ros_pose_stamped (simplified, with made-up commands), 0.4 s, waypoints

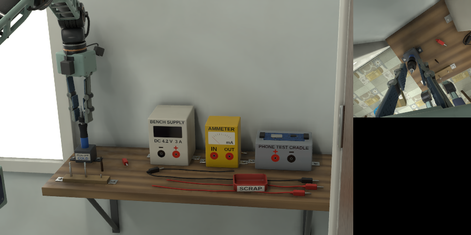R 673 17 141, 1 0 -100, -20 -98 0, 30. Base. Camera -754 -712 664, 90 28 -33, 29 -96 -4
pose: {position: {x: 0.6727, y: 0.0170, z: 0.1409}, orientation: {x: 0.995, y: -0.102, z: 0.006, w: 0.001}}
gripper: {position: 0.0303}
base: {forward: 0.0000, left: 0.0000, turn_left: 0.000}

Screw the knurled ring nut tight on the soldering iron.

pose: {position: {x: 0.6725, y: 0.0174, z: 0.1409}, orientation: {x: 0.972, y: -0.233, z: 0.006, w: 0.002}}
gripper: {position: 0.0117}
base: {forward: -0.0001, left: 0.0001, turn_left: 0.000}
